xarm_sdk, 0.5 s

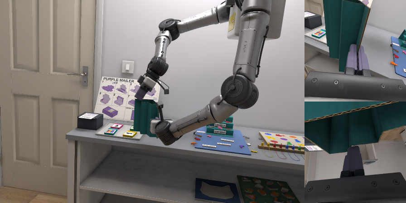R 485 31 1012, 47 18 -87, -32 95 3, 0. L 373 110 920, 33 -94 -1, -94 -33 1, 1. Base. Camera 232 1318 1250, 14 -97 -19, -99 -16 7
right.set_servo_cartesian([484.5, 30.9, 1012.1, 178.3, 29.9, -162.3])
right.set_gripper_position(0)
left.set_servo_cartesian([373.2, 110.3, 919.7, 142.9, -89.5, -33.5])
left.set_gripper_position(11)
base.move(0.0, 0.0, 0.0)

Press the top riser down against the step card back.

right.set_servo_cartesian([489.1, 25.7, 1023.9, 178.3, 23.8, -161.9])
right.set_gripper_position(362)
left.set_servo_cartesian([373.2, 110.6, 919.6, 142.1, -89.5, -32.7])
left.set_gripper_position(0)
base.move(0.1, 0.0, 0.0)
